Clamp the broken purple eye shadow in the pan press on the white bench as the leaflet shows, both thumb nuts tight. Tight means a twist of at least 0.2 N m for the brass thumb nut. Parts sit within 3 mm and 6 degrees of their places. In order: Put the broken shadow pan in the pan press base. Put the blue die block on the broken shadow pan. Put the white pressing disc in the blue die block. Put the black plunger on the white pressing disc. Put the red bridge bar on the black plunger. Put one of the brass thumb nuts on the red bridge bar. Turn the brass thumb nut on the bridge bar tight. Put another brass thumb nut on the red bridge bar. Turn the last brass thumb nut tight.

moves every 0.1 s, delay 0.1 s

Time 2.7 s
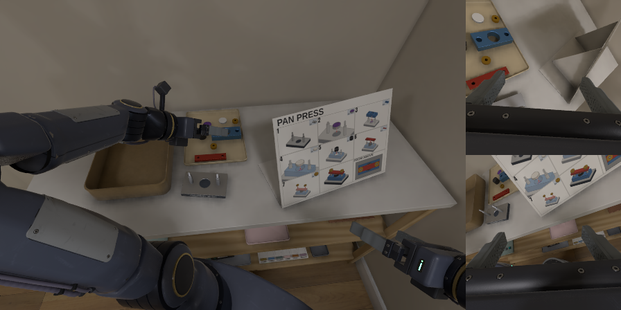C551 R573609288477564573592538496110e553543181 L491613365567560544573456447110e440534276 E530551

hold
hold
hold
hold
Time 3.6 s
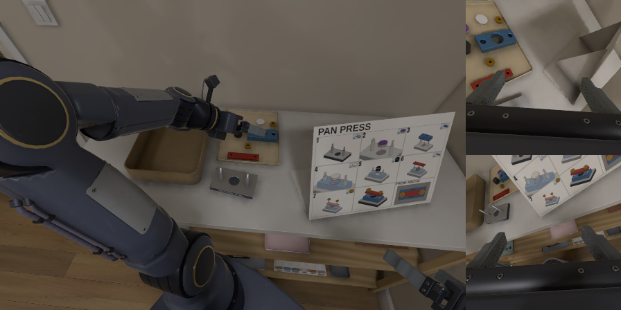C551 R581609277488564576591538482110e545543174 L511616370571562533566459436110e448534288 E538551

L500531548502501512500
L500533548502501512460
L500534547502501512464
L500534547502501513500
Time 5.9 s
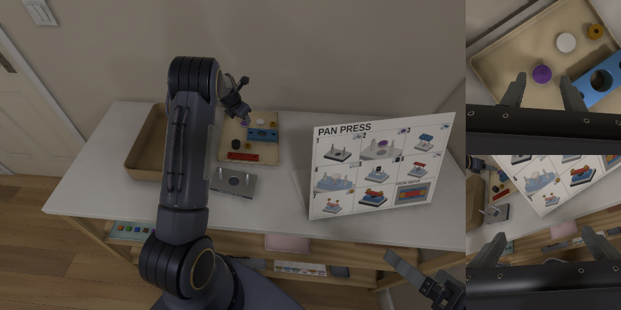C551 R580609277488564576591538482110e545543173 L511660429532589533571500430049e482563347 E538551

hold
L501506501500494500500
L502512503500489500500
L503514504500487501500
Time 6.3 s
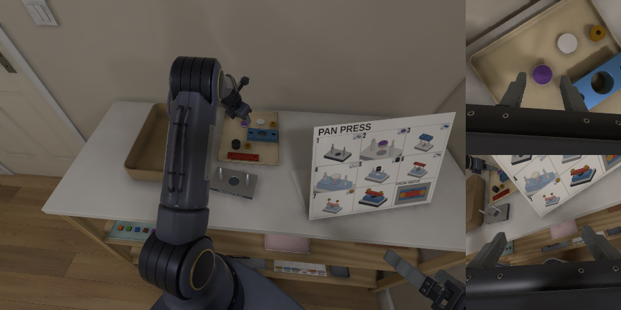C551 R581609277488564576591538482110e545543174 L511661430531589534575500434049e483563347 E538551

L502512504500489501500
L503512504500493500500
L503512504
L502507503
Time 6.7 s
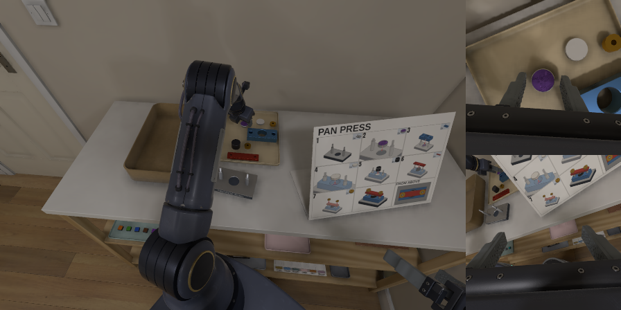C551 R580609277488564576591538482110e545543174 L512667432525589537583500444049e489566348 E538551

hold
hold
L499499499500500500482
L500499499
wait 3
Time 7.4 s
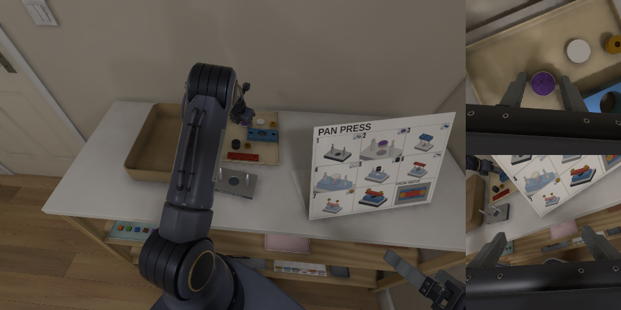C551 R580609277488564576591538482110e545543173 L513669432525589537583500444049e489568349 E538551

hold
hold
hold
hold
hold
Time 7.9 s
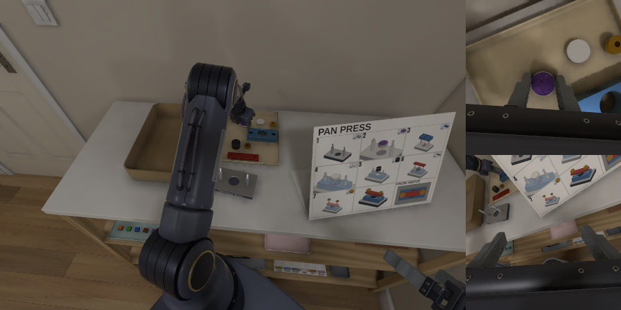C551 R580609277488564576591538482110e545543173 L513669432525589537583500444035e489568349 E538551

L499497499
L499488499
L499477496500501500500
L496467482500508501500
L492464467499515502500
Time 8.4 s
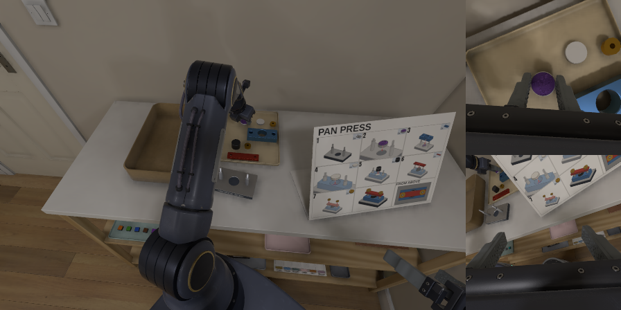C551 R580609277488564576591538482110e545543173 L513664432526589537582500443035e489565347 E538551

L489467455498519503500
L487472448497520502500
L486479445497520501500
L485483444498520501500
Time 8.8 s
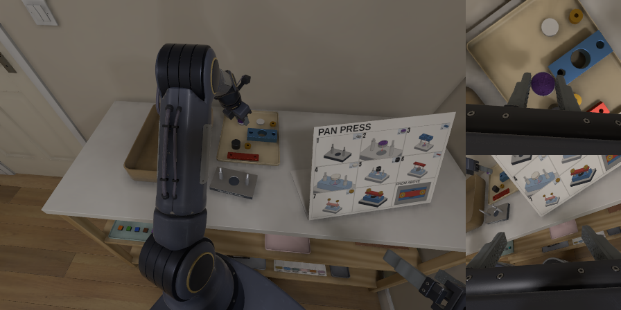C551 R580609277488564576591538482110e545543174 L509651416531591529567501425035e479551336 E538551

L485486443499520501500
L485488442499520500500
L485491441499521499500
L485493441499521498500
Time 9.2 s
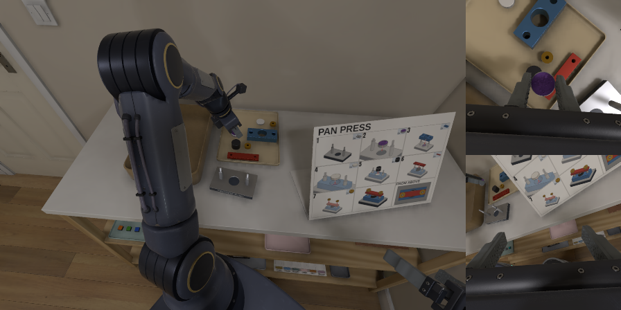C551 R581609277488564576591538482110e545543174 L503645393537591518543501410035e467542323 E538551

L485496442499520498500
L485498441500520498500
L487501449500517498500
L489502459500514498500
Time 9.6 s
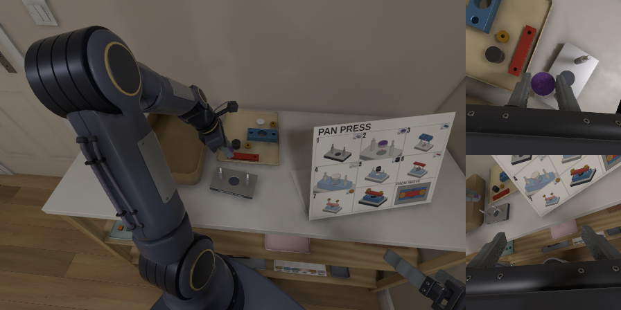C551 R581609277488564576591538482110e545543174 L497643368543590507515500401035e457537309 E538551

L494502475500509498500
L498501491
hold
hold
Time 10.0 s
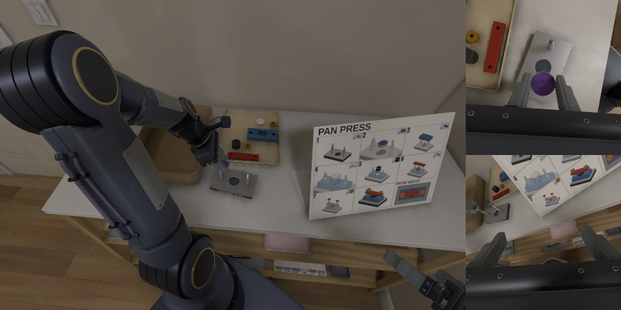C551 R581609277488564576591538482110e545543174 L494644357546589501502500400035e454536304 E538551

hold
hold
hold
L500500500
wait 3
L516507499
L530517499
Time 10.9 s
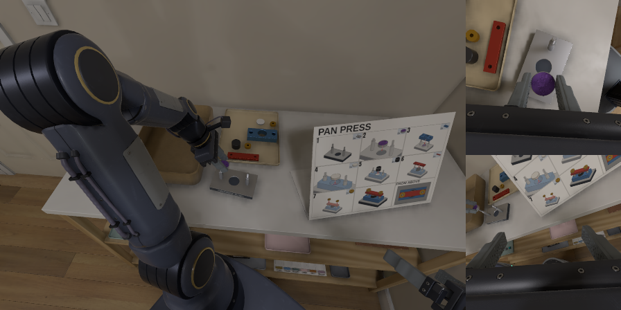C551 R581609277488564576591538482110e545543174 L494644358546589501502500400035e454536304 E538551

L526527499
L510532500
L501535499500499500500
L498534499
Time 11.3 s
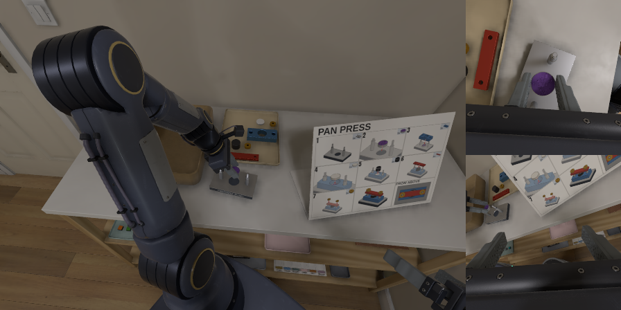C551 R581609277488564576591538482110e545543174 L503654358546589501502500400035e459538314 E538551

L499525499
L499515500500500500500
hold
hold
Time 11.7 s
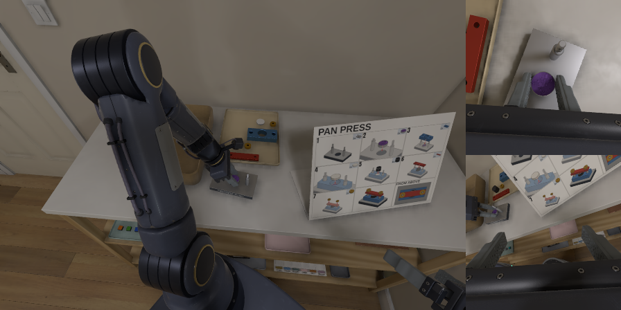C551 R581609277488564576591538482110e545543174 L502665357545589501502500400035e461543324 E538551

hold
L500500499500500500510
L500500499500500500506
hold
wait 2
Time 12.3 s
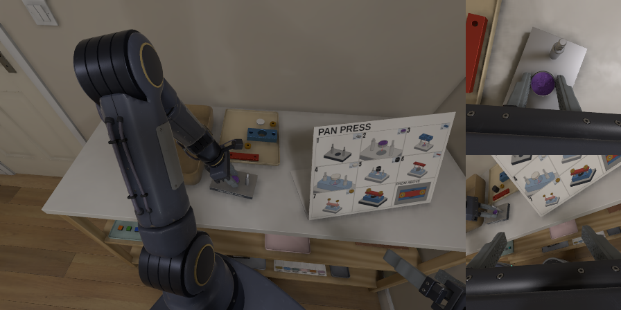C551 R581609277488564576591538482110e545543174 L502665357545589501502500400041e461543324 E538551

L501500500
L501498500
L501485500
L500470500
L500459499
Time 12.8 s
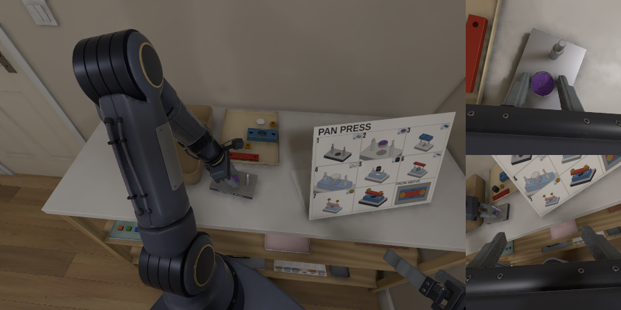C551 R581609277488564576591538482110e545543174 L502663357545589501502500400041e461542322 E538551

L501459502
L508471518500501500500
L516486536500503500522
L521499547500503501500
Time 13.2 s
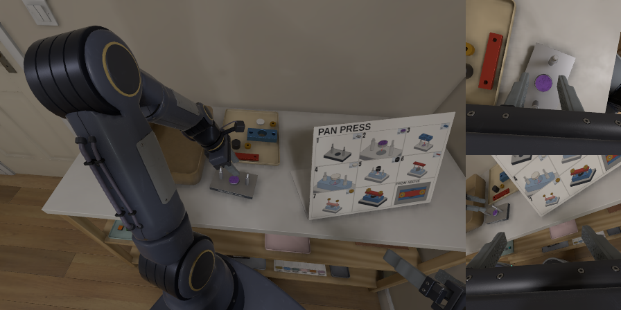C551 R581609277488564576591538482110e545543174 L504648361545589501502500400041e458537311 E538551

L522507548500503501500e521518540
L522511547500503500500
L520514548500503500500
L520514547501503500500
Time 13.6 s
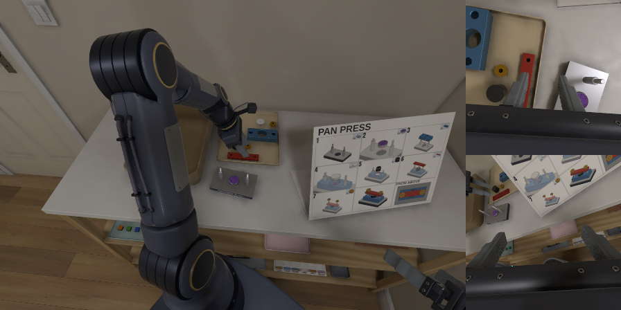C551 R581609277488564576591538482110e545543174 L512650380544590498497499400051e467544327 E538551

L521515547501503500500
L522515547501502500500
L521514545500502501500
L518511540501502500500
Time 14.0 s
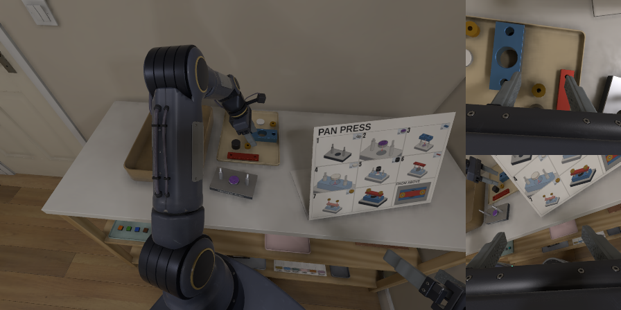C551 R581609277488564576591538482110e545543174 L521656400544590496493499400063e477557342 E538551

L514508533501502500500
L508504519
hold
hold
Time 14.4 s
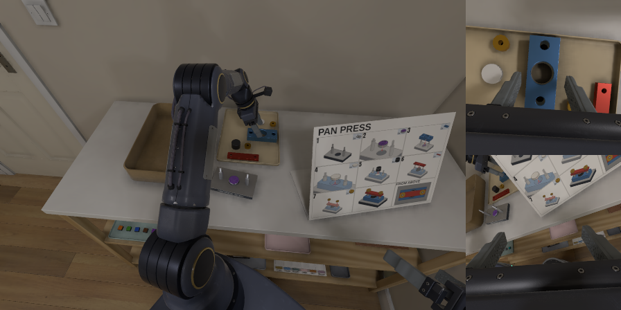C551 R580609277488564576591538482110e545543173 L527660413543590495490499401063e483569350 E538551

hold
hold
hold
L502503499
L503507499
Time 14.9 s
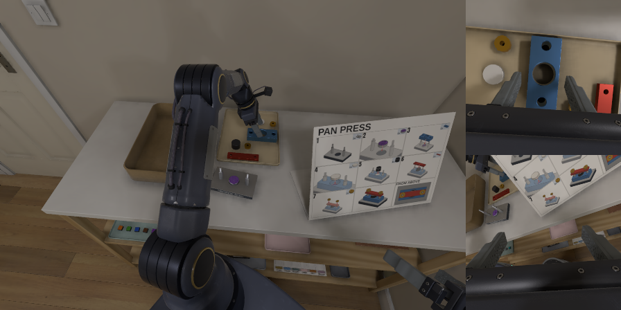C551 R580609277488564576591538482110e545543173 L527660414543590495490500400063e483569350 E538551

L505510498
L505510498
L505509498
L504507499
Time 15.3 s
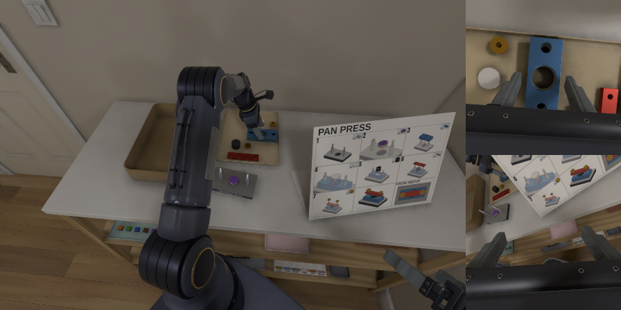C551 R580609277488564576591538482110e545543173 L529664413543590495490500400063e484571351 E538551

L502504499
hold
hold
L500499499500501500479
hold
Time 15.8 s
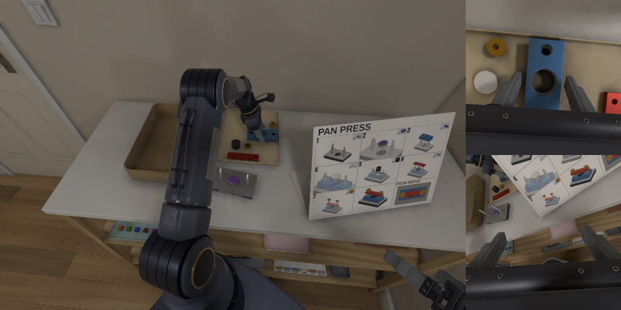C551 R580609277488564576591538482110e545543173 L530666413543590495490500400063e485572352 E538551

hold
hold
hold
hold
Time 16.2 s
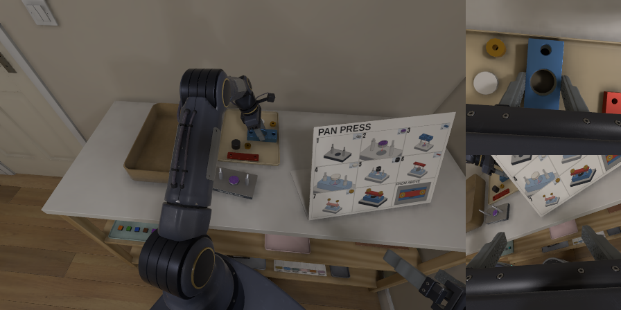C551 R580609277488564576591538482110e545543173 L530666413543590495489500401050e485572352 E538551

hold
L499493499501499500492
L498486497501500500500
L492475483500502500500
L483469467500503500500
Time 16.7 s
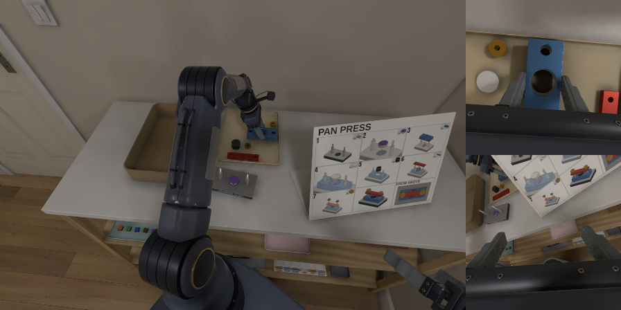C551 R580609277488564576591538482110e545543173 L530663412543590496489500401050e485570351 E538551

L477468457500503500500
L476471453500504500500
L476476451499505500500
L475478451499505500500
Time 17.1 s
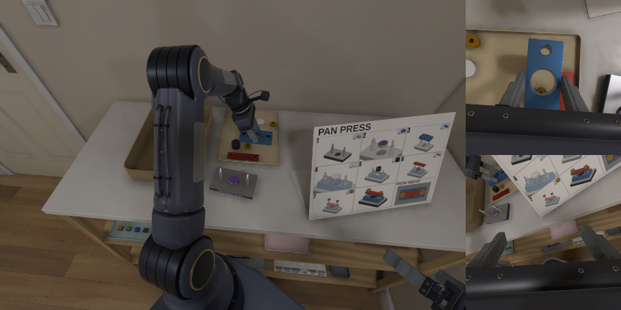C551 R580609277488564576591538482110e545543173 L521651395543590494484501401050e477555340 E538551

L474481450499504500500
L474483449500504500500
L474487448500504500500
L474490448499504500500
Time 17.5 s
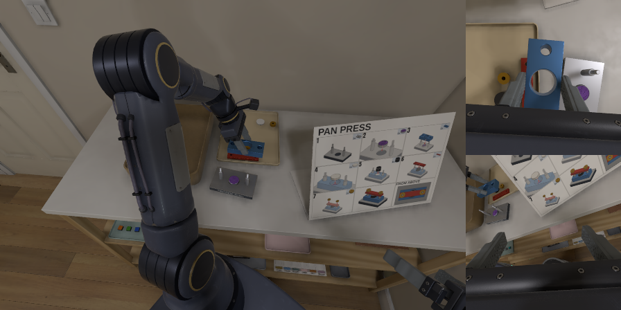C551 R581609277488564576591538482110e545543174 L511644375542590491479501402050e467543325 E538551

L477495454499504500500
L481499463500503500500
L489500479500502500500
L496500491
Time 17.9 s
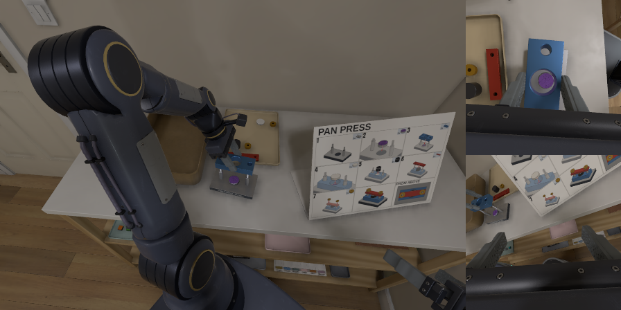C551 R581609277488564576591538482110e545543174 L502643358542590489474501403050e458537311 E538551

hold
L500499500
L500499500
L500503499
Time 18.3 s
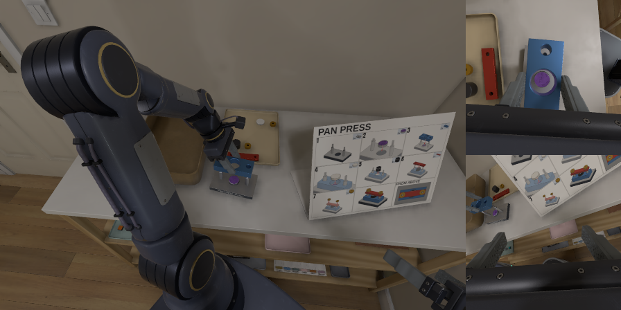C551 R581609277488564576591538482110e545543174 L502643357542590489474500403050e457537310 E538551

L500508499500501500500
L500510499
L500511499
L499511499
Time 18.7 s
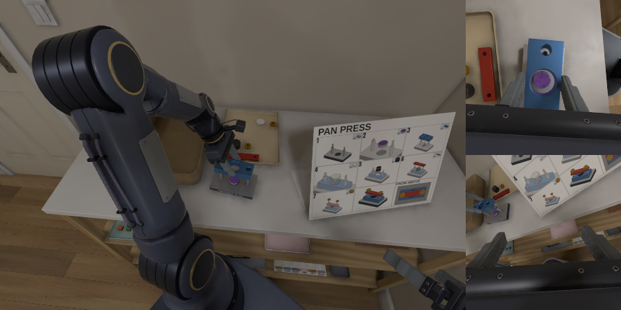C551 R581609277488564576591538482110e545543174 L502647357542590488473500404050e458538312 E538551

L499509500
L500505500
hold
hold
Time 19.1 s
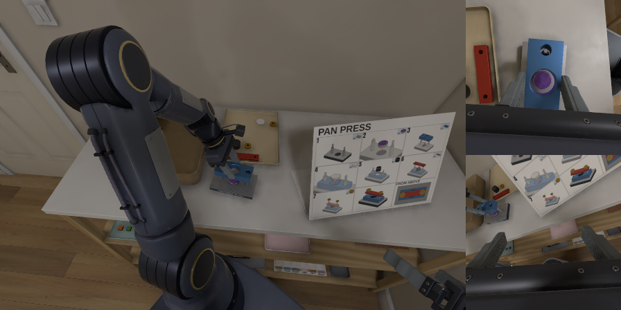C551 R581609277488564576591538482110e545543174 L502651357542590488473500404050e460539315 E538551

hold
L499500499
L499501499
L499504499
L500507499
L500513499
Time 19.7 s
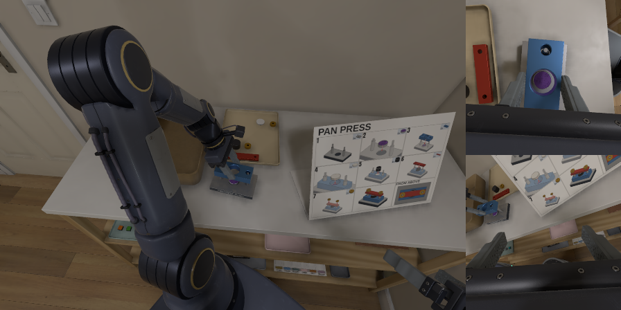C551 R581609277488564576591538482110e545543174 L501652357542590489473500404050e460539316 E538551

L500518499
L500521499
L500519500
L499512500
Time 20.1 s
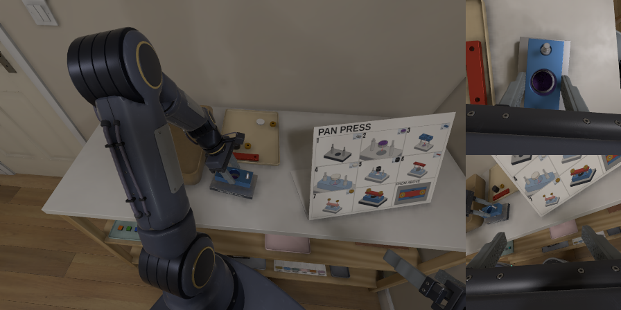C551 R581609277488564576591538482110e545543174 L502659357542590488473500404050e462542322 E538551

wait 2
L500499499
L500500499500500500510
L500500499500500500509
hold
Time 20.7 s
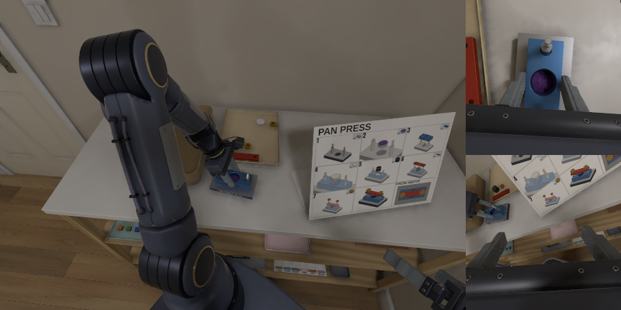C551 R581609277488564576591538482110e545543174 L502662357542590488473500404050e462543325 E538551

hold
hold
hold
L500497500
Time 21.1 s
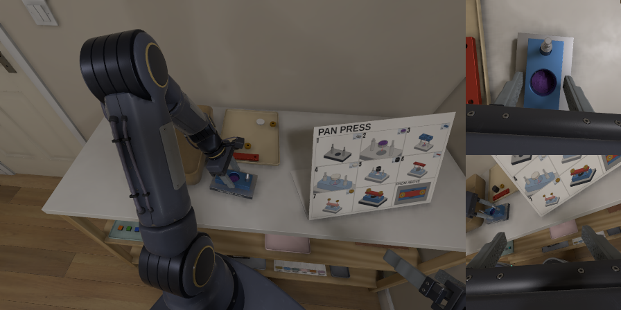C551 R581609277488564576591538482110e545543174 L502662357542590488473500404059e463543325 E538551

L500487500
L500475499
L500467499
L501465503500498500500
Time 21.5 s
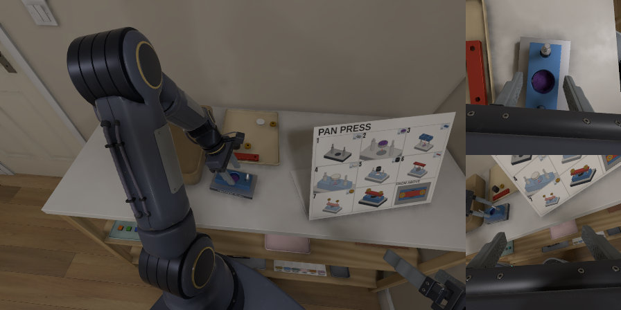C551 R581609277488564576591538482110e545543174 L502656357542590488473500404059e462541321 E538551

L507475521499492502500
L514487541499485503490
L519498553500481503500
L520504555501480503500
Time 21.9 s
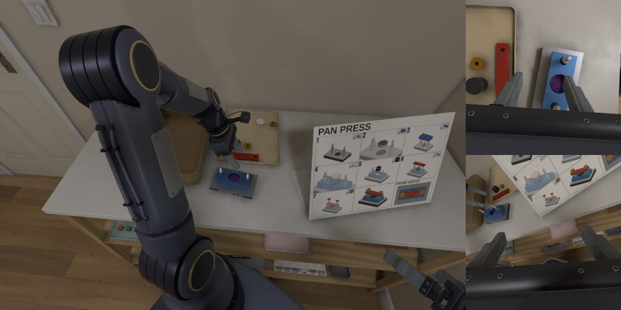C551 R581609277488564576591538482110e545543174 L505647369540591494488499401059e462539317 E538551

L520509555501480502500
L519511556501479501500
L519512556501479501500
L519512554501480500500
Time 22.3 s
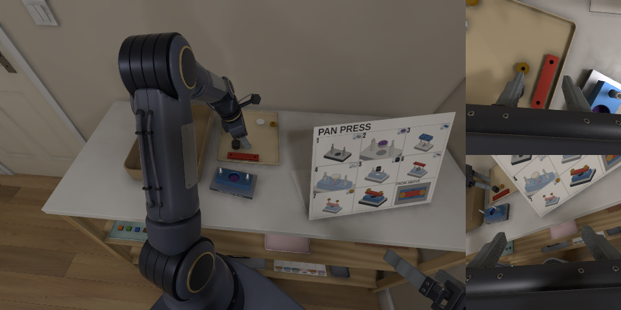C551 R581609277488564576591538482110e545543174 L513651392538592505517499401049e473546329 E538551

L519513555502480500500
L518513555502479499500
L518512555502479498500e524531525
L517511553502480498500e522533523
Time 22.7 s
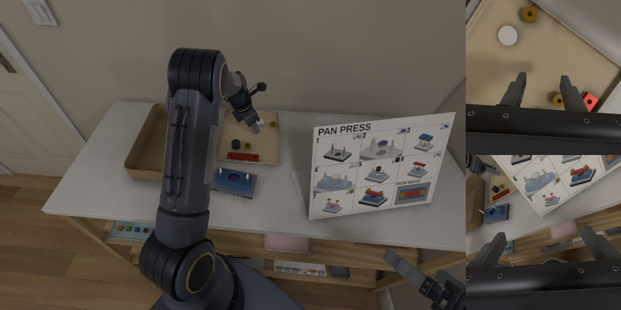C551 R580609277488564576591538482110e545543174 L521656415535592517544499410049e485556340 E538551

L515510547502482498500
L513508539502485498500
L507504523502491498500
L502501508
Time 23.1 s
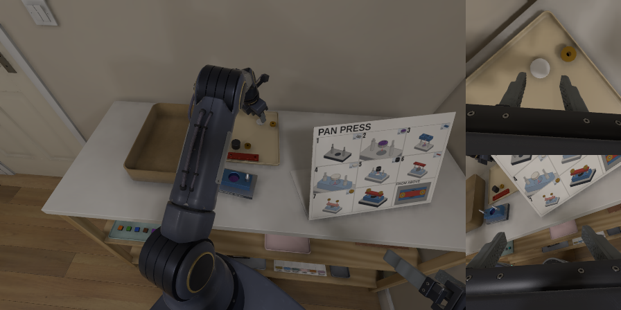C551 R580609277488564576591538482110e544543173 L528660433532591526564499423049e493569349 E538551

hold
hold
L504511503
L507522506501501501500
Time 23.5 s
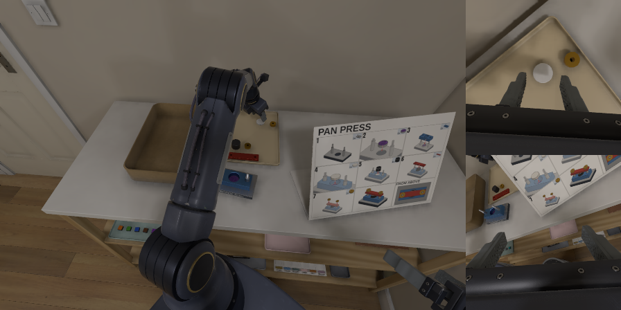C551 R580609277488564576591538482110e545543173 L528660434533591527565500424049e494571350 E538551

L507523506
L505514504
L502505502
hold
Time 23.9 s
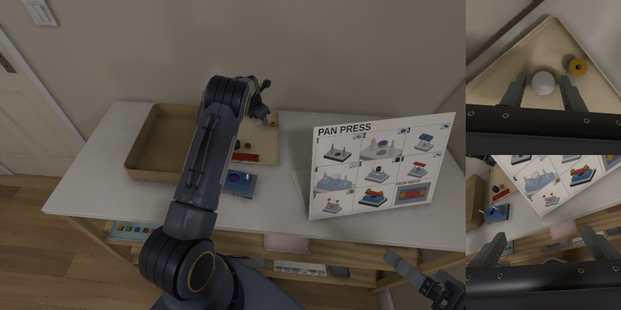C551 R580609277488564576591538482110e544543173 L530669436532591527564501423049e496578352 E538551

hold
L500499499500500500482
hold
hold
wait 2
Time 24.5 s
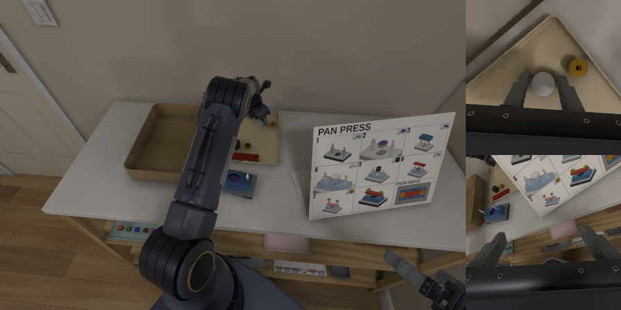C551 R580609277488564576591538482110e544543173 L531669436532591527564501423036e497578353 E538551

hold
L499498499
L499493499
L498487496
L492479481500501500500
